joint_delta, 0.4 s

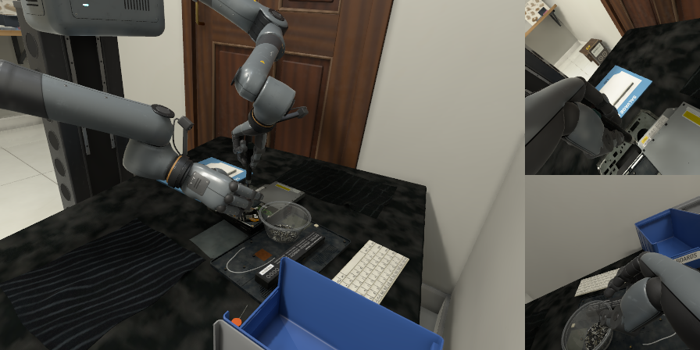R joints 37 47 -74 100 152 33 -17, 546 -9 635, 30 81 -50, 94 -34 1, 9, tips 17 29 123, 25 64 125, 6 44 75, -13 40 67. L joints 51 40 -74 94 88 -102 -133, 419 154 621, -1 3 -100, 95 -30 -2, 8, tips 16 -34 123, 25 -59 124, 6 -59 124, -14 -43 56. Torso joints 527. Base. Camera 883 -469 960, -50 74 -44, 81 59 7

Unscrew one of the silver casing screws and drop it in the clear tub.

R500500500500500500500499t500500500i500500500m500499500r500501500 L498499498500498502500492t507463481i498521490m500519489r500500500 B500500500
